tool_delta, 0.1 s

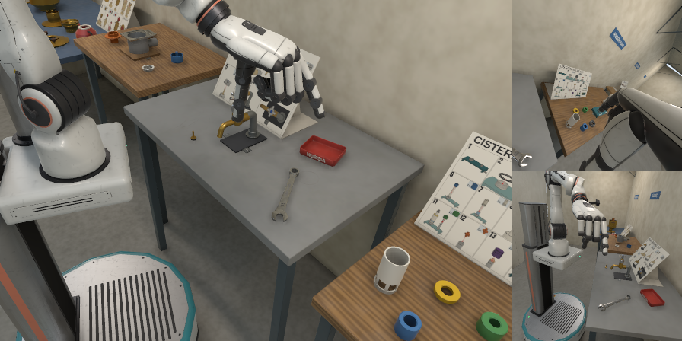R 55 361 640, 20 97 -10, 95 -22 -24, 99, tips 21 -16 175, 22 148 176, 9 62 106, -14 57 94, -30 56 85. Base. Camera 1570, 2 62 78, 100 -4 0

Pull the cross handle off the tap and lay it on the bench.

R559486510506507495501t500500500m500500500r500500500l500500500 B500500500
